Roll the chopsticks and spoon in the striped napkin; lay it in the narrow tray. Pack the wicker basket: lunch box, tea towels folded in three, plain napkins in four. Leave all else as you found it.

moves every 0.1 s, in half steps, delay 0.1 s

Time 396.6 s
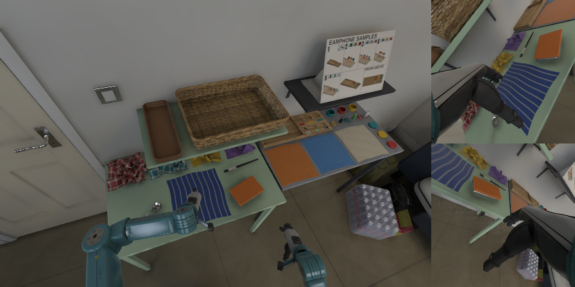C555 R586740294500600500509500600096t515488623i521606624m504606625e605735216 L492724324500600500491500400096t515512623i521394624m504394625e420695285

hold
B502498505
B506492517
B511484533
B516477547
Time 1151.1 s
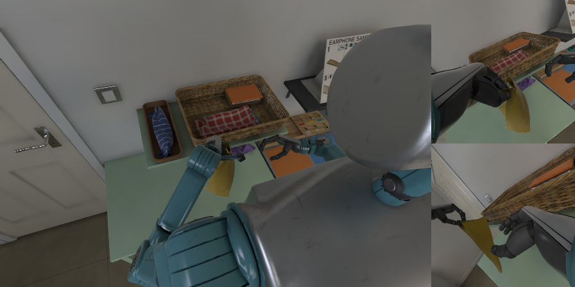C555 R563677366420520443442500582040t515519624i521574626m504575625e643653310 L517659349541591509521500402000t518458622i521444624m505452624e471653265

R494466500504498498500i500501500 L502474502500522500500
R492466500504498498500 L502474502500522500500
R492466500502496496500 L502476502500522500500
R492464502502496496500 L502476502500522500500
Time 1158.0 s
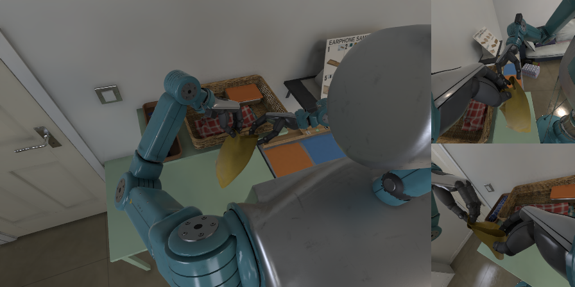C555 R542638353432545441447526581025t515528624i521567625m504568625e646644333 L521627349529591470429500430000t519458622i521444624m505452624e460630302

Rt500502500i500499500
Rt500499501m500498501
Rt500502500i500498500m500499500
Rt500509498i500494499m500496499
Rt500503500i500497500m500496499
Rt500502500i500499500m500498500
Rt501506498i500496499m500497499
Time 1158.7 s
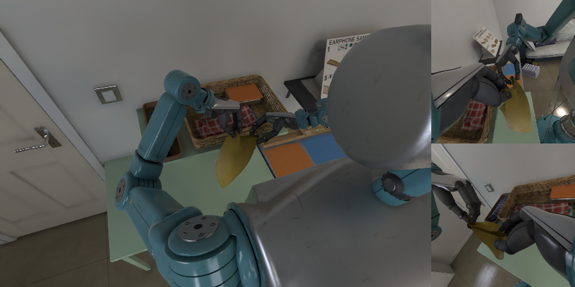C555 R542638353432545441447526581015t515533623i521562625m504564625e646644333 L521627349529591470429500430000t519458622i521444624m505452624e460630302

Rt501515495i499491497m500495498
Rm500495498
Rt501509497i500494498m500496499
Rt501506498m500497500
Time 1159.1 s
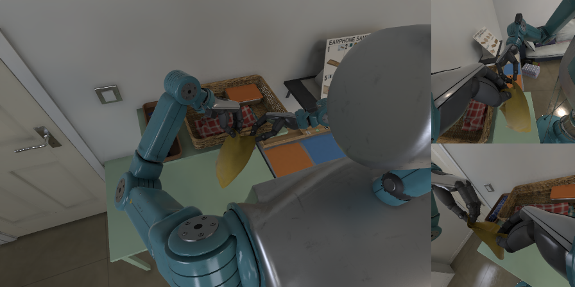C555 R542638353432545441447526581001t516543620i520556623m504560623e646644333 L521627349529591470429500430000t519458622i521444624m505452624e460630302

Ri500495499
Rt501506498m500498500
Rt500507498i499494498m500497499
Rt501508498i500493498
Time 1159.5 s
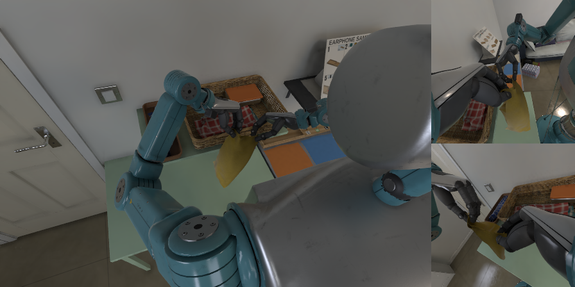C555 R542638353432545441447526581000t516543621i521556624m504557623e646644333 L521627349529591470429500430000t519458622i521444624m505452624e460630302

hold
Rt501508497m500498500
Rt501509497i499492497m500498500
Rm500498500
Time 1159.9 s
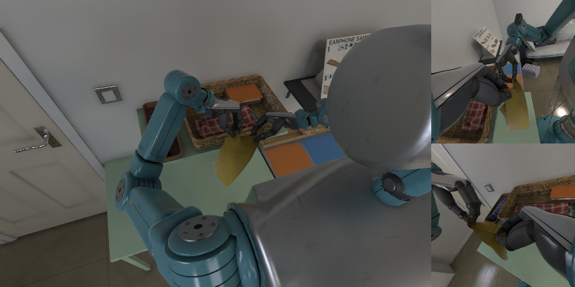C555 R542638353432545441447526581000t516544621i521556624m504555623e646644333 L521627349529591470429500430000t519458622i521444624m505452624e460630302

Ri499491497
Rm501498500
hold
Rt501510496m500497499
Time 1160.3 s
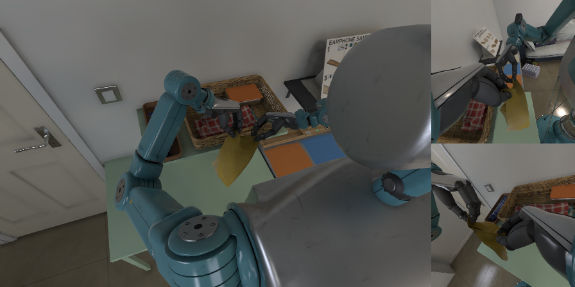C555 R542638353432545441447526581000t516544622i521556624m504554624e646644333 L521627349529591470429500430000t519458622i521444624m505452624e460630302

Ri500490497
hold
hold
Rt501511496
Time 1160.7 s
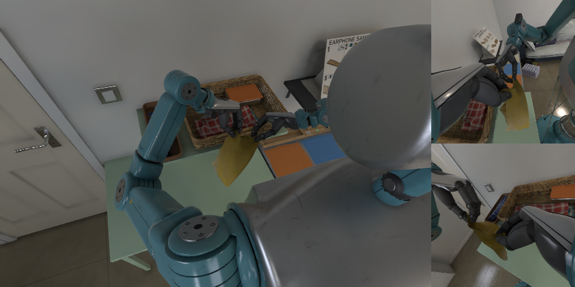C555 R542638353432545441447526581000t516544622i522556625m504554623e646644333 L521627349529591470429500430000t519458622i521444624m505452624e460630302

Rm501497499
Ri498490496
hold
hold
hold
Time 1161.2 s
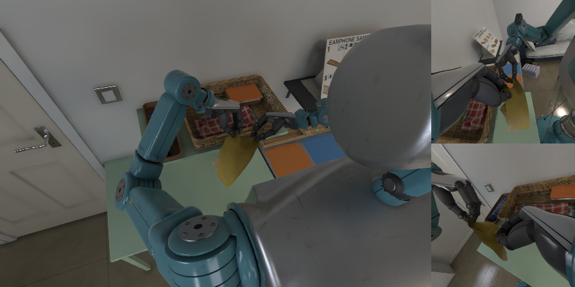C555 R542638353432545441447526581000t516544622i521556625m505553624e646644333 L521627349529591470429500430000t519458622i521444624m505452624e460630302

Rm500497499
hold
hold
R500488504504502496500i500489496 L498494504498490496500
R498478510510502494500 L494486506496478494500
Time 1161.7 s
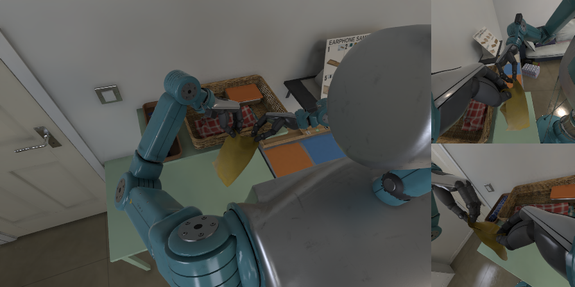C555 R542638353432545442448526581000t515544622i521556625m504553624e646644333 L521627349530591470429500429000t519458622i521444624m505452624e460630302

R498472512512502494500 L492484508496474492500
R498472512512502494500t501512496 L492484508496472492500
R498470512512504492500 L494484508496472492500
R498470512512504492500t501512495 L494484508496472494500
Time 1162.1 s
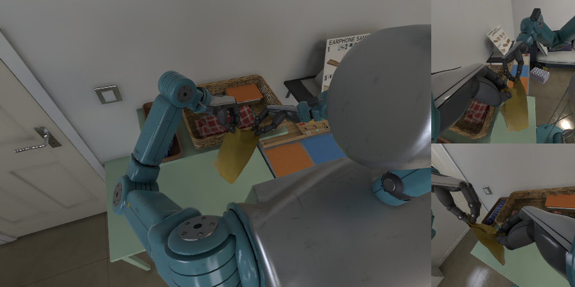C555 R541633356434553447450522584000t516544623i522556625m504553624e644642338 L520623351540588474444501417000t519458622i521444624m505452624e458631300

R498472512512502494500t501512495m500496499 L494484508498474494500
R496472512510502494500i498488495m500495498 L494482508498474492500e502506496
R496470512510504494500 L494482508496472492500e504506496
R498470512512504494500 L494484508496472494500
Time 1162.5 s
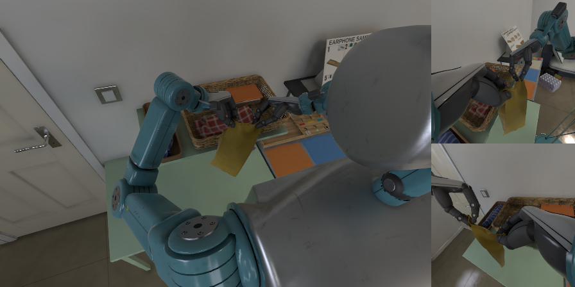C555 R541627359436561453454518587000t515544623i521556625m504553624e641638344 L519620353549585481462502408000t518458622i521444624m505453624e458632298

R498472512512502494500 L494482508496472494500
R496474512512502492500 L494482508496474492500
R496472514510504492500 L494482508498476494500
R496472514510504494500 L494482510500476496500
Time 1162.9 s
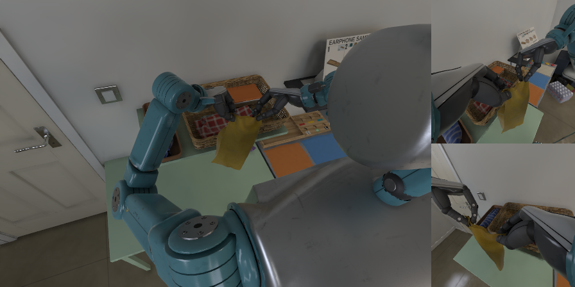C555 R541621362438568460456512589000t515544623i520556625m504553624e637634350 L518616355557582489481500402000t518458622i521444624m505453624e458632298

R496472512508504494500 L496480510502476496500
R496472512508506494500t502513495 L496482508502476496500
R498470512510506494500 L496482508500476496500
R496470512510504494500 L494482508500476496500
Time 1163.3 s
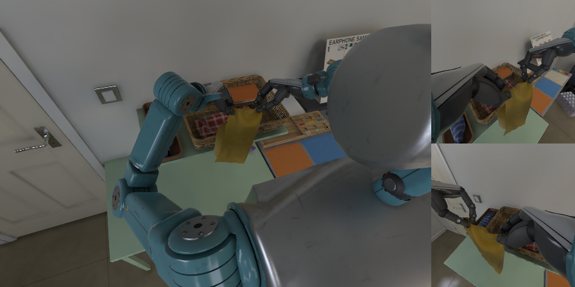C555 R540615365440573467460509591000t515544623i520556625m504553624e633629356 L517612358560580500499501400000t518457622i521444624m505453624e458631299

R496472514508504494500 L494480510500478496500
R496472514508504494500 L494480510500478496500
R496472514510506494500 L496482510500476496500
R496472512510506494500 L496480510502476496500
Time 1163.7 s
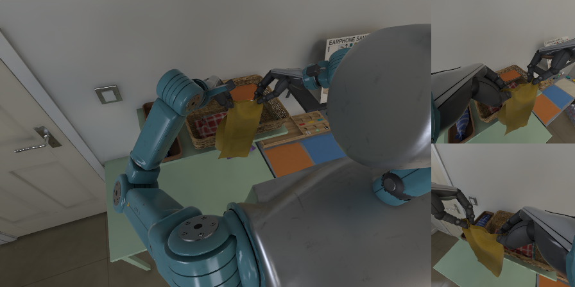C555 R539609368443578474463504593000t515544623i520556625m504553624e629624361 L516608360561578511516500401000t519457622i521444624m505453624e458630301

R496472512508504494500 L494480510502476496500e496484514
R498474512508504494500 L496482508500478498500e484476510
R498482508 L496490506500486498500e486480506
L498496502
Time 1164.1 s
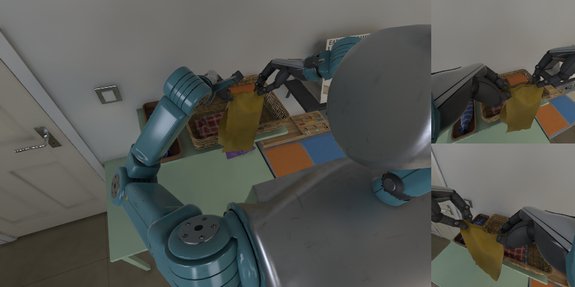C555 R539604371445582481467500594000t515544623i520556625m504553624e624618366 L515604363561577521532500405000t519457622i521444624m505453624e458626304

hold
hold
hold
hold
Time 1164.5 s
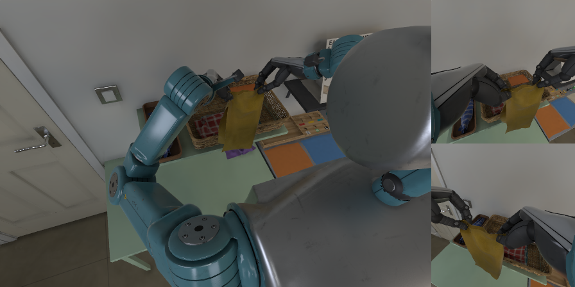C555 R539603371445582481467500594000t515544623i520556625m504553624e624617366 L515603363561576522533500406000t519457622i521444624m505453624e457625304

hold
hold
hold
hold
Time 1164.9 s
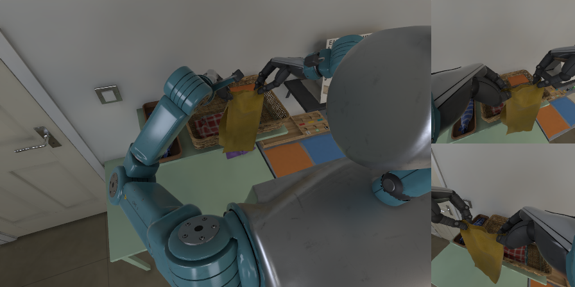C555 R539603371445582481467500594000t515544623i520556625m504553624e624617366 L515604363561576522533500406000t519457622i521444624m505453624e457625304

hold
hold
hold
hold
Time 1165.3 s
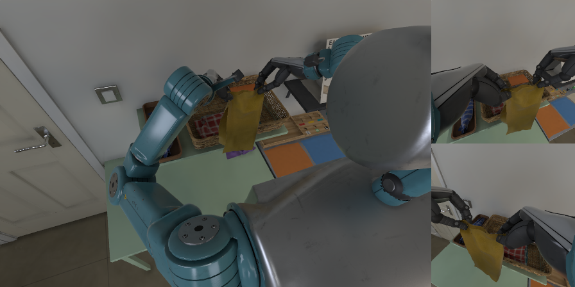C555 R539604371445582481467500594000t515544623i520556625m504553624e624617366 L515604363561576522533500406000t519457622i521444624m505453624e457625304

hold
hold
hold
hold
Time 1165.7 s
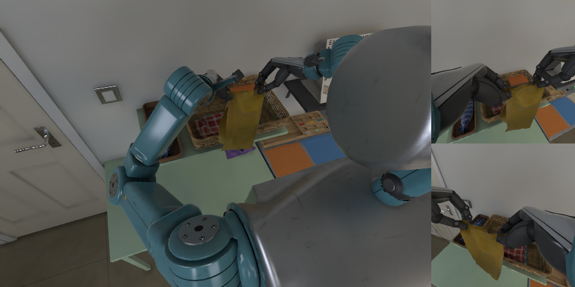C555 R539604371445582481467500594000t515544623i520556625m504553624e624617366 L515604363561576522533500406000t519457622i521444624m505453624e457625304

hold
hold
hold
hold
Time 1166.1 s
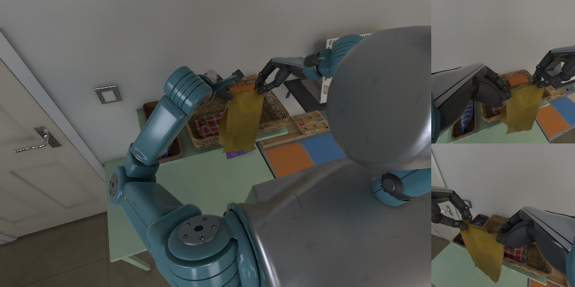C555 R539604371445582481467500594000t515544623i520556625m504553624e624617366 L515604363561576522533500406000t519457622i521444624m505453624e457625304

hold
R496500512 L496500512
R491500526 L493498524
R489498532 L489498532500500502500
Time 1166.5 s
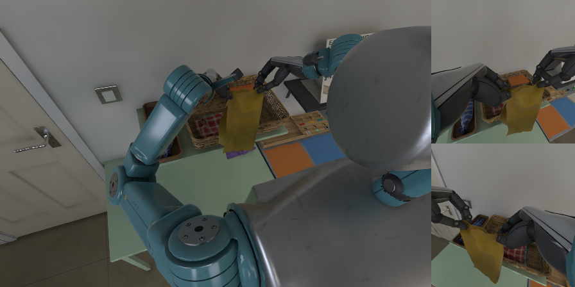C555 R538603373446582481467500594000t515544623i520556625m504553624e624617366 L515604364561576522533500406000t519457622i521444624m505453624e457625304

R489498532 L489498532
R491498530 L489498530
R491498530 L489498530
R491498530 L489498530500500500500
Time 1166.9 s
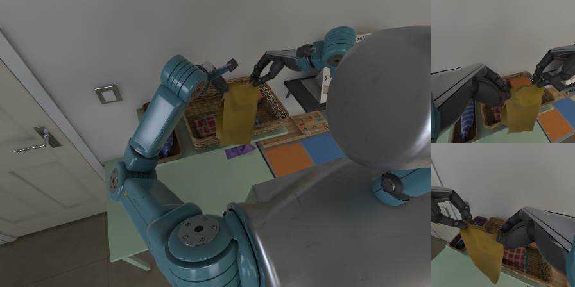C555 R536603380446582480467500594000t515544623i520556625m504553624e623616367 L512603371560577521533500406000t519457622i521444624m505453624e457624306

R489498530 L489498530
R489498530 L489496530500500502500
R489498530 L489496530
R491498530 L491498530
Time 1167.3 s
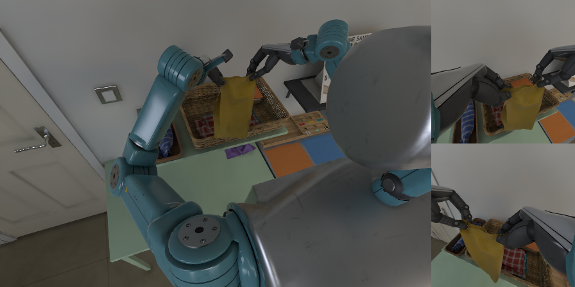C555 R534603386446582480467500594000t515544623i520556625m504553624e621615367 L510603378560578521532500405000t519457622i521444624m505453624e457622308

R491498530 L491498530
R491498530 L489498530
R489498530 L489498530
R489498530 L489498530500500502500
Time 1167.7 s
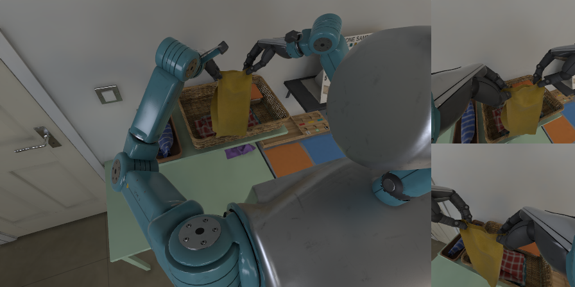C555 R532602393446582480467500594000t515544623i520556625m504553624e619613368 L508602384560578521533500405000t519457622i521444624m505453624e458620310

R489498530 L489498528
R491498530 L489498528
R491498530 L489498530500498500500
R491498530 L489498530
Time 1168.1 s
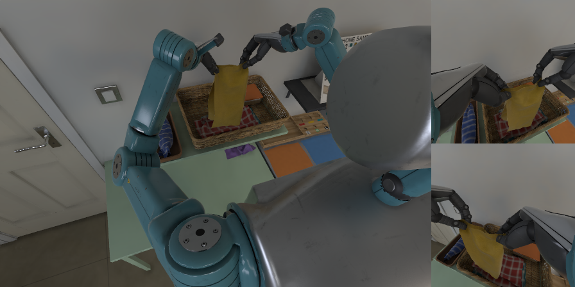C555 R529602399446582480467500594000t515544623i520556625m504553624e617612369 L505602390559578520532500405000t519457622i521444624m505453624e459617312

R491500530 L491498530
R489498530 L491498530500500502500
R489498528 L489498528
R494500518 L492498518
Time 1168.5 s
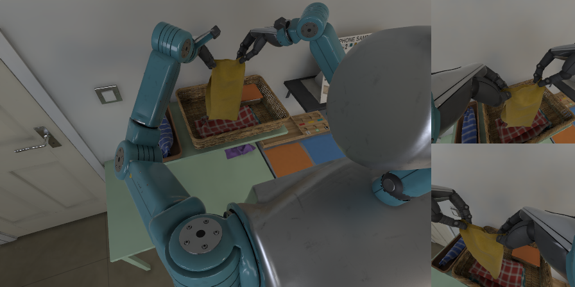C555 R527601406446582480467500594000t515544623i520556625m504553624e614610370 L503601397558579520533500406000t519457622i521444624m505453624e460615315

R498500506
hold
hold
hold
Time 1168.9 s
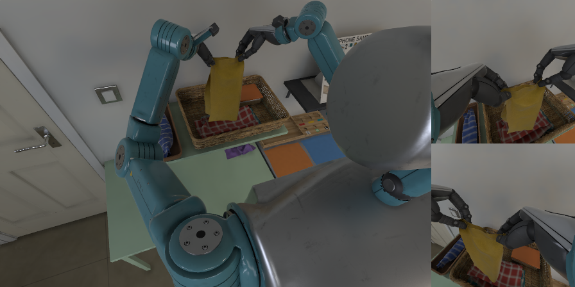C555 R527601407445582481467500594000t515544623i520556625m504553624e613609370 L503601398558579520533500406000t519457622i521444624m505453624e461614316

hold
hold
R500506500 L500506500
R500520500e490526498 L500520500e506524502
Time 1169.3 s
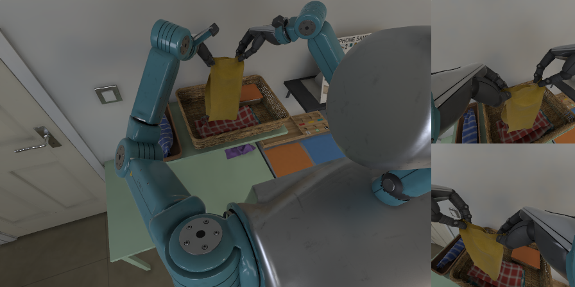C555 R527601407445582481467500594000t515544623i520556625m504553624e613609370 L502601399558579520533500406000t519457622i521444624m505453624e461614316

R500536500500500498500e484548496 L500536500e510544504
R500550500e484560494 L500550500e510556504
R500552502e488560494 L498552502e508554502
R500548500e488558496 L500548500e508552502
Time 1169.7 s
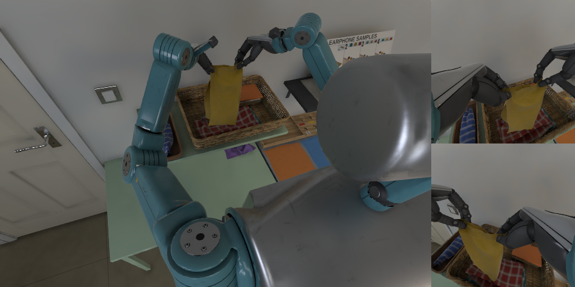C555 R527610407446582481467500594000t515544623i520556625m504553624e611617369 L502610399558579520533500406000t519457622i521444624m505453624e462622316

R500538500e488550498 L502538498e508546506
R500524500e486538500 L502524498e508536510
Re488520500 L500508500e506516508
R500500500
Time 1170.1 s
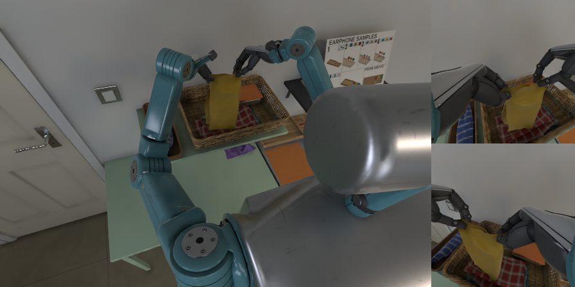C555 R527617407446582481467501594000t515544623i520556625m504553624e608628369 L503617398558579520533500406000t519457622i521444624m505453624e464632317

hold
hold
hold
hold
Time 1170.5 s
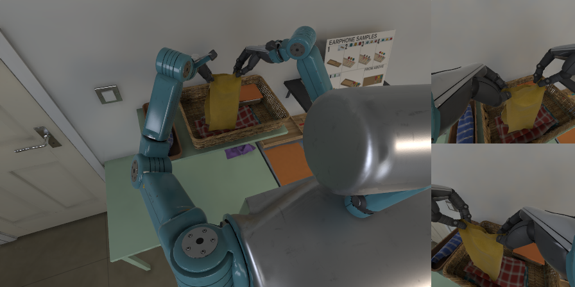C555 R527617407446582481467500594000t515544623i520556625m504553624e608629369 L503617398558579521533500406000t519457622i521444624m505453624e464632318

R500500500
hold
hold
hold
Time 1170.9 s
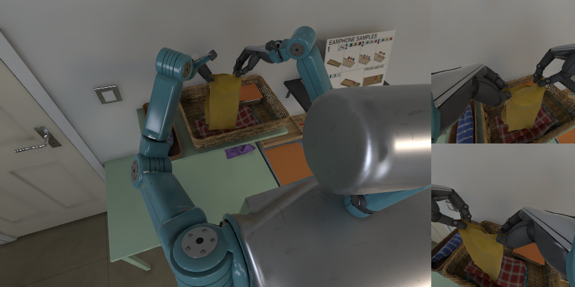C555 R527617407446582481467500594000t515544623i520556625m504553624e608629369 L503617398558579520533500406000t519457622i521444624m505453624e464632318

R496506510502500502500 L496506510
R494510518504500502500 L492510520502500502500
R493512522 L491512524504500502500
R493510522504500502500 L491512522
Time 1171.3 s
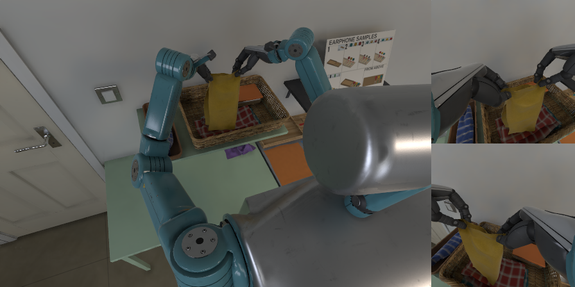C555 R526618410445582482467499594000t515544623i520556625m504553624e608629368 L501618401557579521533501406000t519457622i521444624m505453624e465632318

R493510522 L493512522504500500500
R492510520504500502500 L493510522504500502500
R492510520504502502500 L493510522504500502500
R492510520504502502500 L490510520504500502500
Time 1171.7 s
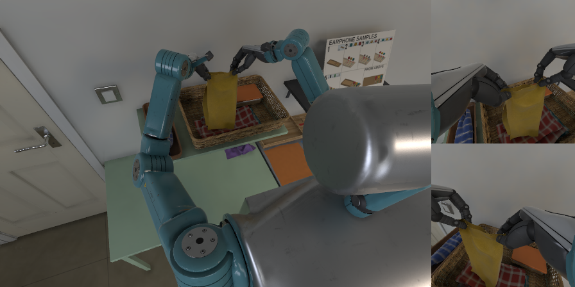C555 R524620414445582484467496594000t515544623i520556625m504553624e607629368 L500620406557579523533504406000t519457622i521444624m505453624e465632318

R492508520504500502500 L492510520504498502500
R492508520504500500500 L492508520504498502500
R494508520504500502500 L492506520504500500500
R494508520504500502500 L492508520504500500500
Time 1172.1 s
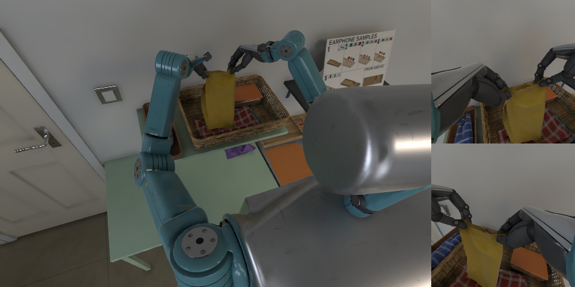C555 R523622419444582486467493594000t515544623i520556625m504553624e606629368 L498622410556579525533507406000t519457622i521444624m505453624e466632319

R492506520504500502500 L494508520504500502500
R492506518504500502500 L494506518504500502500
R492506518504500500500 L492506518504500502500
R494506518504500500500 L492506518
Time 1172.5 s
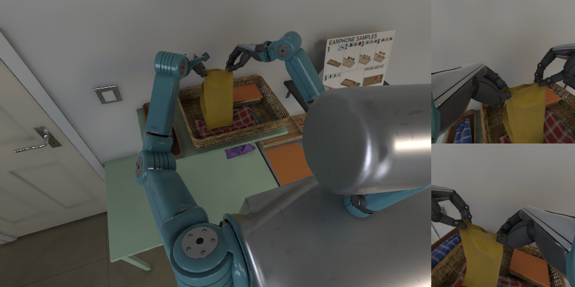C555 R521624423443581489467490594000t515544623i520556625m504553624e605629368 L497624415555579527533510406000t519457622i521444624m505453624e467631320

R494506518504500502500 L494504518504500502500
R494506518504502502500e504494504 L494504518e494490500
R494506518504502502500e506488506 L494504518504500502500e490488500
R494502516504500502500e506488506 L492504516e492490500
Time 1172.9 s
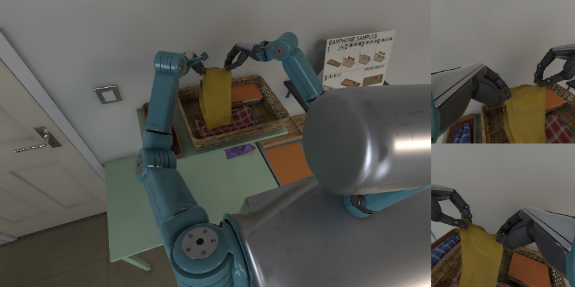C555 R520625427442581491468487594000t515544623i520556625m504553624e604628369 L495625419555579529532512406000t519457622i521444624m505453624e467630321

R496502510 L496502510504500500500e496496500
hold
hold
hold
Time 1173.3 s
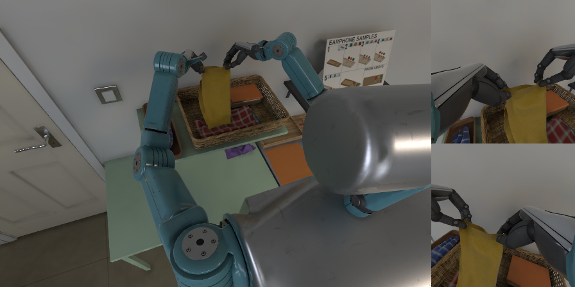C555 R519625429442581492468486594000t515544623i520556625m504553624e605626369 L495625421555578531532514406000t519457622i521444624m505453624e466628321

hold
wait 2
R494500510502500500500 L494500510
R490500520504500502500 L490500520502500502500
R489500524504500502500 L489500524504500502500
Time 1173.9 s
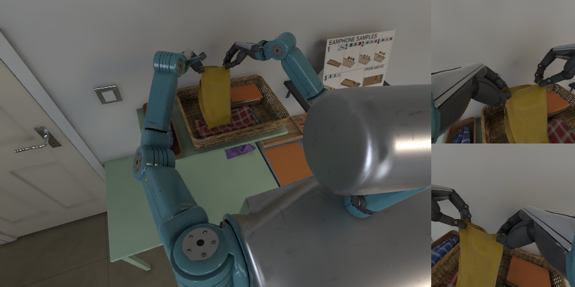C555 R518625430442581493468485593000t515544623i520556625m504553624e604626369 L494625422554578531532514406000t519457622i521444624m505453624e466628321

R489500524504500502500 L489502524506500502500
R491498522506500502500 L491500522506498502500
R490500520 L491500522504498502500
R490500520504502502500 L493500522504500502500
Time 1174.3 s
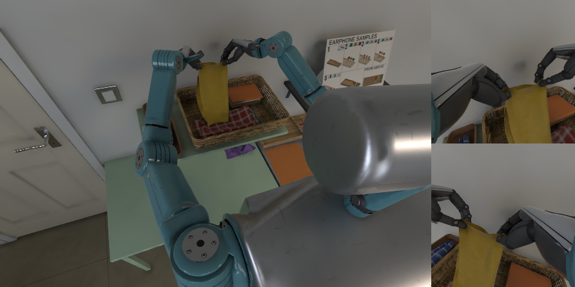C555 R516625435441580495468481593000t515544623i520556625m504553624e601623370 L492625427553578534532518407000t519457622i521444624m505453624e468626323

R493500522506502502500 L492500520506500502500
R494506520508500502500 L492504518508500502500
R492512518510500504500 L492512518510500504500
R492520516512500504500 L494520518512500504500
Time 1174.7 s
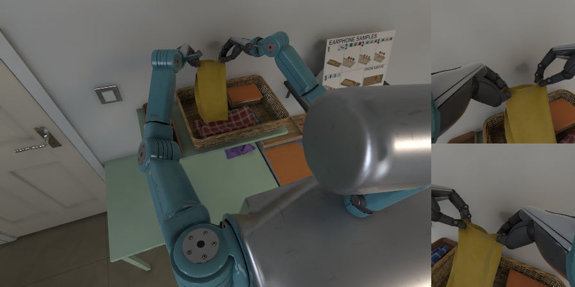C555 R515626440440580499468477592000t515544623i520556625m504553624e599621370 L490626431552577537532523408000t519457622i521444624m505453624e469624324

R494528516512500504500 L494528518512500504500
R494536516510500504500 L494534516510500504500
R494538516510500504500 L494538514510498504500
R496538514512500504500 L494540512512498504500
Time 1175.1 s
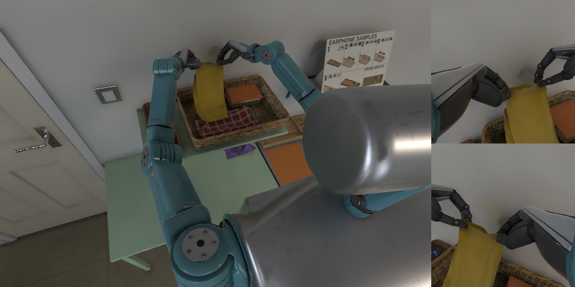C555 R513632444437578505469469590000t515544623i520556625m504553624e598625369 L489632435550575543531531410000t519457622i521444624m505453624e471626324

R496536510512500506500 L496536510512500504500
R496534508510500504500 L496532510510500504500
R496530508508500504500 L496530508508500504500
R496530508508500502500 L498532508506500502500
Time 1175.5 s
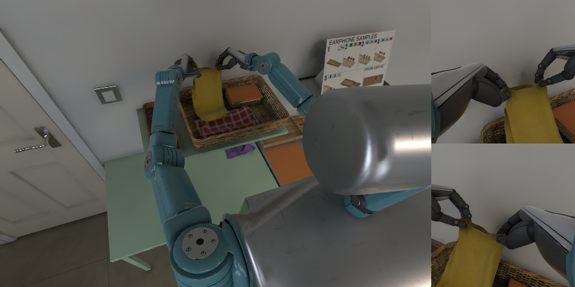C555 R512639446435575511470461587000t515544623i520556625m504553624e598629367 L488639438548573549530539413000t519457622i521444624m505453624e472631323

R498530508506502502500 L498532508506500502500
R498530506506500504500 L498530506508500502500
R498532506508500504500 L498530506508500502500
R498530506508500502500 L498530504506500502500
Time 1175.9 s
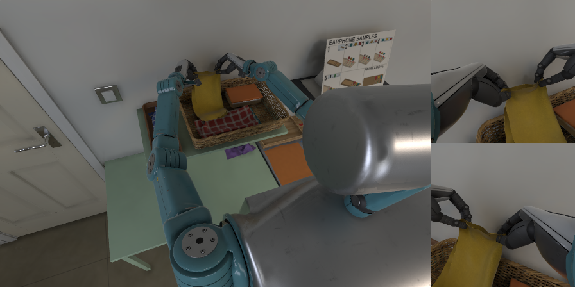C555 R512646448434573515471456585000t515544623i520556625m504553624e597631365 L487646439547571553530544415000t519457622i521444624m505453624e474633322

R498530506508500502500 L498530504506500504500
R500530504506500502500 L498532502508500504500
R500528500506500502500 L498528502508500502500
R500518500 L500518502
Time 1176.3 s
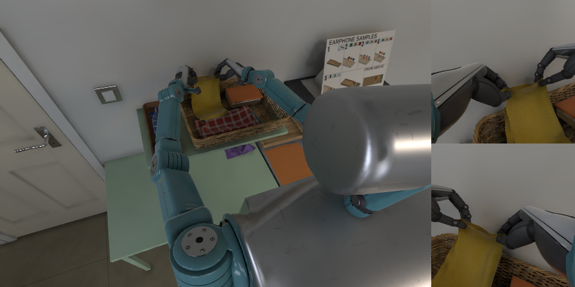C555 R511652449433571519471451582000t515544623i520556625m504553624e596633364 L487652440545569557528549418000t519457622i521444624m505453624e476635322

hold
hold
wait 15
R500502498 L500502498
R502510494 L502510494
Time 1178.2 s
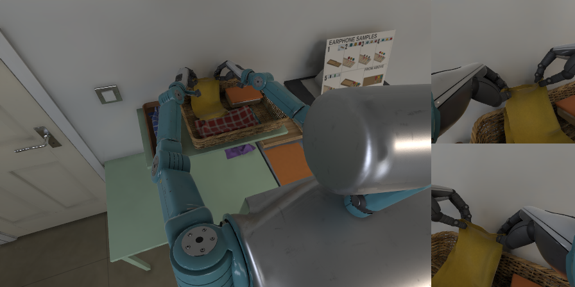C555 R511654449432571520471450582000t515544623i520556625m504553624e596634364 L487654441545568557529550418000t519457622i521444624m505453624e477635322

R504520488 L504518488
R504524486 L506522484
R506524484 L508524484
R506522484 L506524484
